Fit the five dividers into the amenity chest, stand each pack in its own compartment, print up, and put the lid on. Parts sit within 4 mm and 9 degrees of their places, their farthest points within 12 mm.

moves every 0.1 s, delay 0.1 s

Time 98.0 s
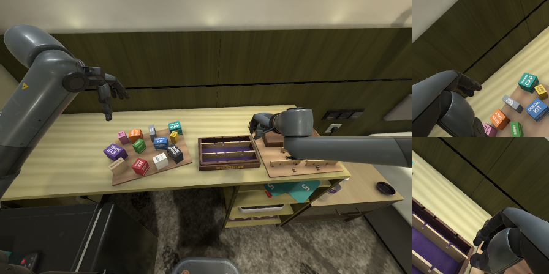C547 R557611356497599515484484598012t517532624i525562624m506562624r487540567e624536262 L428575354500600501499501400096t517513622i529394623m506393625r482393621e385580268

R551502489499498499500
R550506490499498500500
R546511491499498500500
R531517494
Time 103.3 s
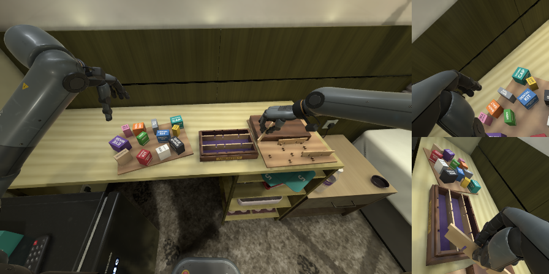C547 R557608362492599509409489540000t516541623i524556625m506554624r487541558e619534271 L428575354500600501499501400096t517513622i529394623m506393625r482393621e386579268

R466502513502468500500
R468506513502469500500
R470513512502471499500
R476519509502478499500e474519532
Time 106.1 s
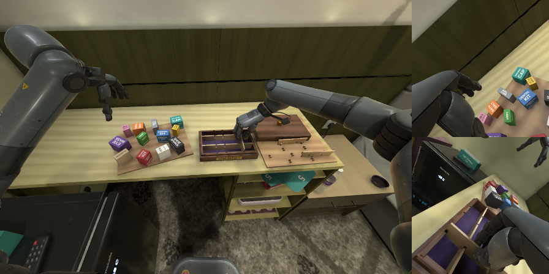C547 R542626367487599498402487482000t516541623i524556625m506554624r487542557e599554298 L428575354500600501499501400096t517513622i529394623m506393625r482393621e386580268

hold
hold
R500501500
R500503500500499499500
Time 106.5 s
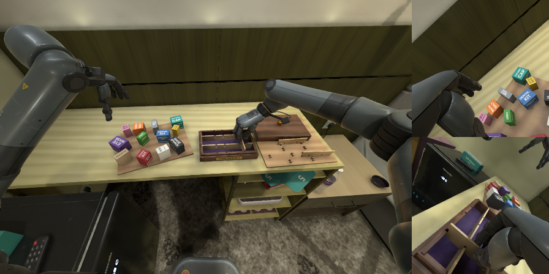C547 R542626367487599498403487481000t516541623i524556625m506554624r487542557e599554298 L428575354500600501499501400096t517513622i529394623m506393625r482393621e386580268

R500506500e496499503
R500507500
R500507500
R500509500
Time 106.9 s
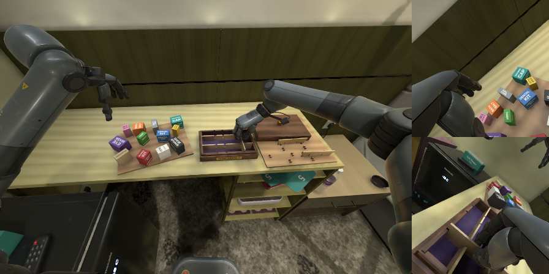C547 R542627367488599498403488481000t516541623i524556625m506554624r487542557e598554299 L428574354500600501499501400096t517513622i529394623m506393625r482393621e386580268

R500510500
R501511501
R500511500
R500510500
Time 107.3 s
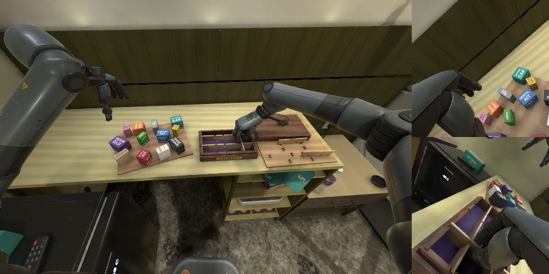C547 R542630367488599498403488481000t517541623i524556625m506554624r487542557e597555299 L428575354500600501499501400096t517513622i529394623m506393625r482393621e386580268

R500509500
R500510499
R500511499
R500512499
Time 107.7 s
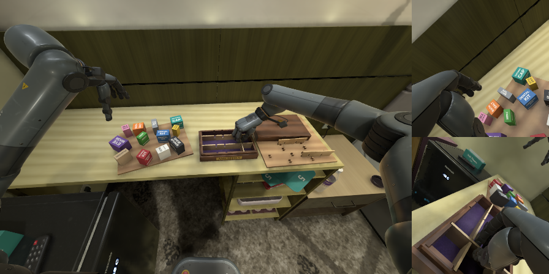C547 R542631368488599498403488481000t517541623i524556625m506554624r487542557e597557300 L428574354500600501499501400096t517513622i529394623m506393625r482393621e386580269

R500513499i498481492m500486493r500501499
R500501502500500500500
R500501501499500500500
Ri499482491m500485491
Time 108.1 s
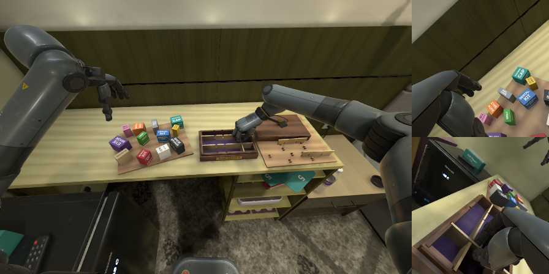C547 R542631367488599498403488481000t517541623i524556625m506554624r486543556e597556299 L428575354500600501499501400096t517513622i529394623m506393625r482393621e386580268

R500502500
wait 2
R500502500t505530485i499483493m500486492
R500501499500499499500t502515494i499492497m500493497
Rt500499500i500500499m500499500
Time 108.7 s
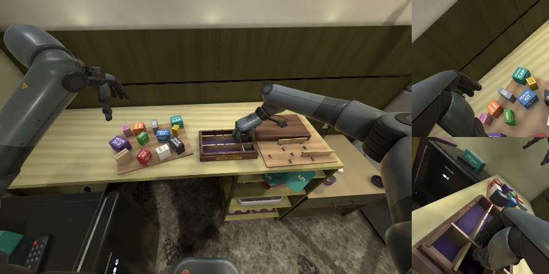C547 R542631367488599498403488481000t517541623i524556625m506554624r486543556e597556299 L428574354500600501499501400096t517513622i529394623m506393625r482393621e386579268

R500500499i500501500m500501500
Rt500499500i500501500m500502500
Rt500499500i500502500m500502500
R500498500t500498500i500503500m500503500
R500486500t500491500i501508500m500508500r500498504
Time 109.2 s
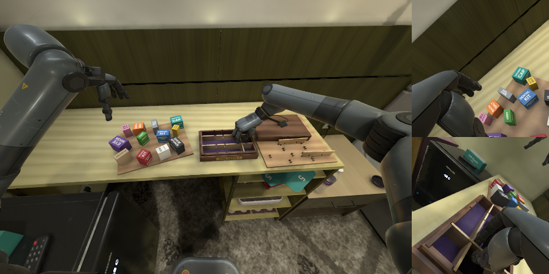C547 R542631367489599497403489480003t516538623i525559625m506557624r486543556e597556299 L428574354500600501499501400096t517513622i529394623m506393625r482393621e386579268

R500471501500502500500i501506500r500499505
R502458501500510499500i500503500r500499505e515475490
R507454503500519498500r500499505e521468482
R521463510500525498500r500499505e521472479
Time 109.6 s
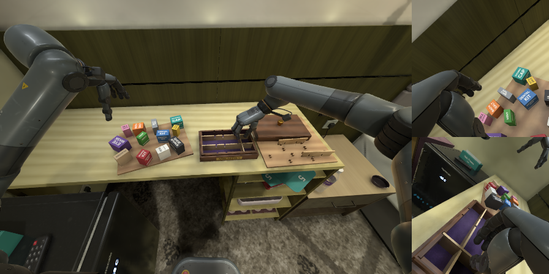C547 R543618367490599499401490490018t516530623i525565625m506564624r487542562e603547294 L428575354500600501499501400096t517513622i529394623m506393625r482393621e386579268

R536477517500528498500r500499504e518482482
R545490523499529498500e514489484
R547497525499529498500e510492488
R547500524499529497500e507492491
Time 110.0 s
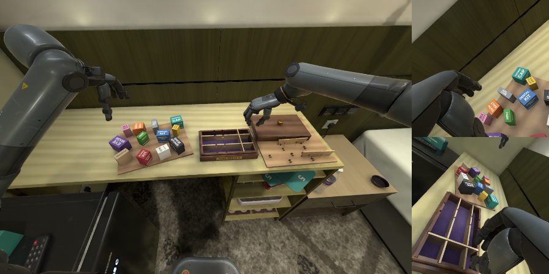C547 R558609375493600501405493531019t516529623i525565625m506564624r487540566e609541288 L428574354500600501499501400096t517513622i529394623m506393625r482393621e386579268

R546500523499529497500e504491493
R546500524499529497500
R547502524499529497500
R545506524499528498500
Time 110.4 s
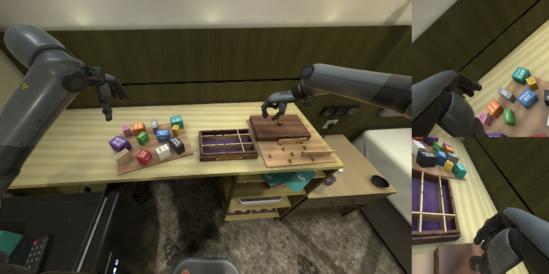C547 R581609387498600501431498573019t516529623i525565625m506564624r487540566e610538286 L428575354500600501499501400096t517513622i529394623m506393625r482393621e386579268

R541511522499524498500
R528518515499515498500
R514521507499507499500
R505514502
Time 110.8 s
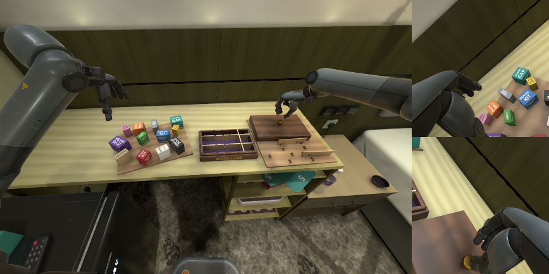C547 R593615393499600499451500587019t516529623i525565625m506564624r487540566e608542289 L428574354500600501499501400096t517513622i529394623m506393625r482393621e385579268

R501505500
hold
hold
R499501500t500497500i500503500m500503500
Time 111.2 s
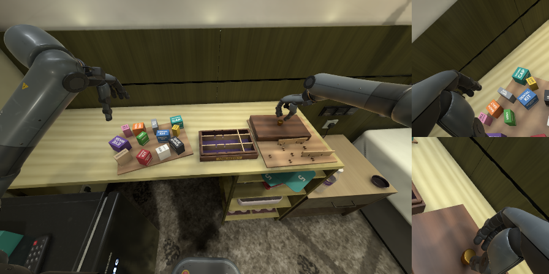C547 R594617394499600499452500587019t516529623i525565625m506564624r487540566e608542290 L428574354500600501499501400096t517513622i529394623m506393625r482393621e386579268

R499502500t500491500i501508500m500508500
R499506499501500499500e499497501
R499509498m500505500
R499511499500499499500
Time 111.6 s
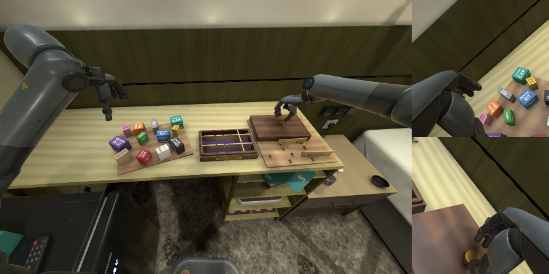C547 R594619394500600500451500587034t516521623i526572625m506572624r487540566e608542290 L428575354500600501499501400096t517513622i529394623m506393625r482393621e386580268

R499513499
R499512500
R500510500
R500506500
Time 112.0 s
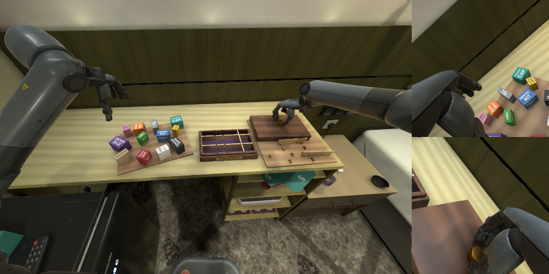C547 R594625393501600500451501587036t516520623i526573625m506573624r487540566e607545291 L428575354500600501499501400096t517513622i529394623m506393625r482393621e386580268

hold
hold
hold
Rt501505500i500495500m500495500
hold
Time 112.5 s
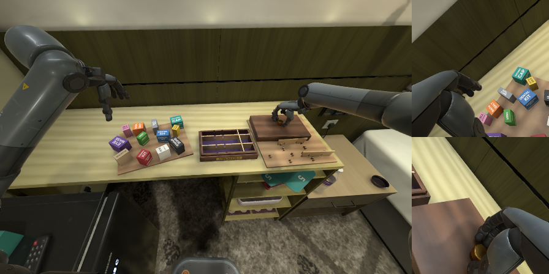C547 R594625393501600500451501587033t516521623i526572625m506572624r487540566e607545291 L428575354500600501499501400096t517513622i529394623m506393625r482393621e386580268

Ri500495500m500495500
Rt500504500i500495500m500495500
Rt500499500i500495500m500495500
Rt500498500i500495500m500495500
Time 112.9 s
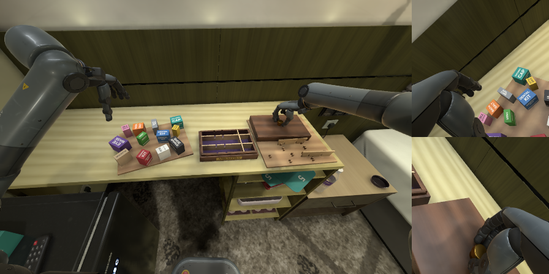C547 R594625393501600500451500587023t517525623i525565625m506565625r487540566e607545291 L428575354500600501499501400096t517513622i529394623m506393625r482393621e386580268

Ri500495500m500495500
Ri499495500m500501500
Rt500501500i500499500m500499500
Rt501514498i500494498m500494498r500500499
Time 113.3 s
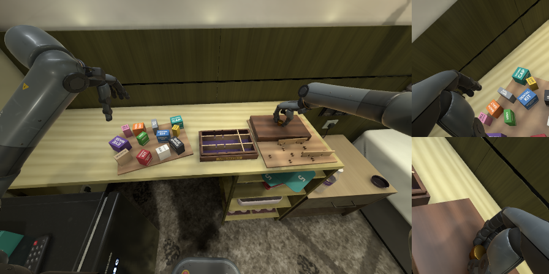C547 R594625394501600500451500587022t517523623i525561625m506562625r487540566e607545291 L428575354500600501499501400096t517513622i529394623m506393625r482393621e386580268

Rt502524493i499489495m500488495r500500497
Rt502521494i499490496m500490496
R500499500t502523493i499489496m500490495r500500497
R500497500r500500497
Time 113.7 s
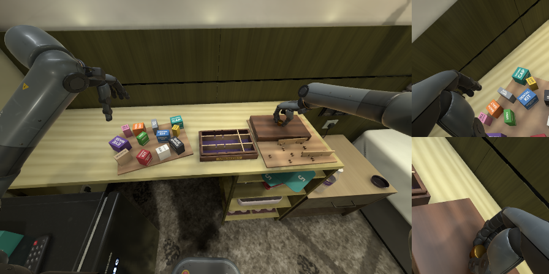C547 R594625393501600500451501587018t517526623i525560624m506561624r487540563e607545291 L428575354500600501499501400096t517513622i529394623m506393625r482393621e386580268

R500496502r500500497
R500495504r500500497
R499496507
R499498509t503524492i499488495m500489494r500501497
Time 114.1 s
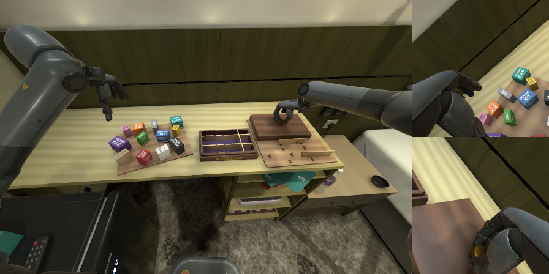C547 R594624395501600500451501587017t517526623i525560624m506561624r487540560e606546292 L428575354500600501499501400096t517513622i529394623m506393625r482393621e385580268

R499500509t503527491i499486495m500487494
R499502507t504530489i499484494m500486493
R499502504t504532488m500485493r500501499
R500501501i499484493
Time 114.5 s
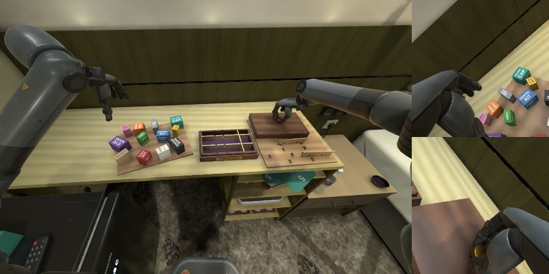C547 R593625398501600500451501587017t517527623i525560624m506561624r487542557e603548294 L428575354500600501499501400096t517513622i529394623m506393625r482393621e386580268

Rr500501499
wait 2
Rt503524492i499488495m500488494
Rt501508498i500496499m500496498
Rt500499500i500501500m500501500
Rt500499500i500501500m500501500
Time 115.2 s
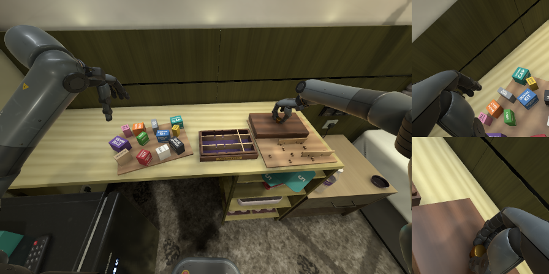C547 R593625398501600500451501587019t517526623i525561624m506561624r486542556e603548294 L428575354500600501499501400096t517513622i529394623m506393625r482393621e386580268

Rt500499500i500501500m500502500
Rt500498500i500502500m500502500
Rt500495500i501507500m500507500r500499502
R500498500t500494500i501510500m500510500r500499505
R500490500t500497500m500508500r500498506
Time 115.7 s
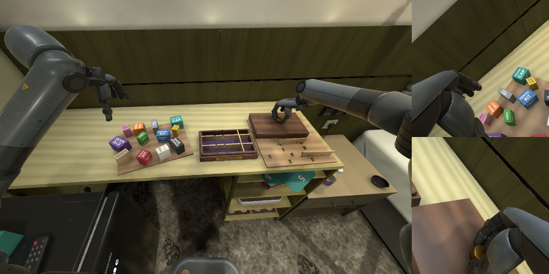C547 R593625398501600500451500587029t517521623i525567624m506567624r487542558e603548295 L428575354500600501499501400096t517513622i529394623m506393625r482393621e386580268

R500483500r500498506
R499487499t500501500m500501500r500499505
R499495499
Rr500501502
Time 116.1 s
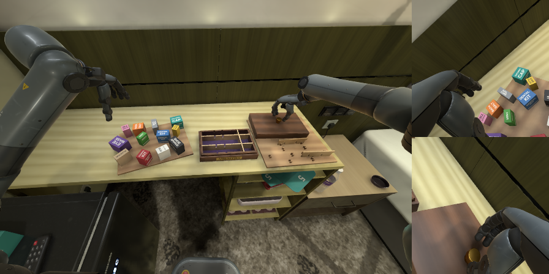C547 R593620398501600500451501587037t517520623i526573625m506573625r487540565e604546294 L428575354500600501499501400096t517513622i529394623m506393625r482393621e386580268

hold
R501499499t500503500i500498500m500497500r500500501
R502488494t500508500i499492500m500492500
R504478487501501500500t500506500i499494500m500494500e513480485
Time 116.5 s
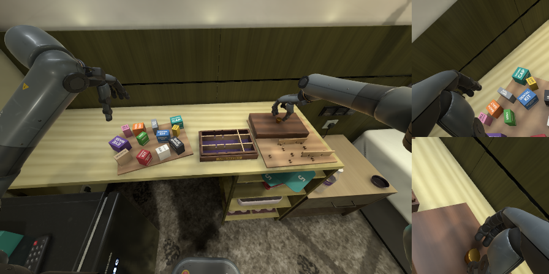C547 R594618397501600500451501587030t517523623i526570625m506570625r487540567e605544292 L428575354500600501499501400096t517513622i529394623m506393625r482393621e386580268

R510478472504506501500t501509498i500496499m500496498r500500499e525469467
R515486457506510503500t500500501i500498500m500498500r500500501
R517495449508513505500t500502500i500496500m500496500r500500501
R516503451509513505500m500497501r500500501
